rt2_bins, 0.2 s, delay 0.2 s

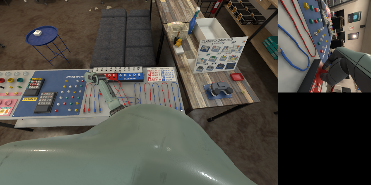R 581 547 54, 64 19 -74, -21 98 7, 3, tips 17 40 147, 21 72 151, 8 54 76, -13 52 68. Base. Camera 93 15 890, 45 10 -88, 23 -97 0

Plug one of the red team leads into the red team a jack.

0 118 125 145 128 128 128 228 129 127 128 128 129 128 128 128 132 128 128 131 128 128 128
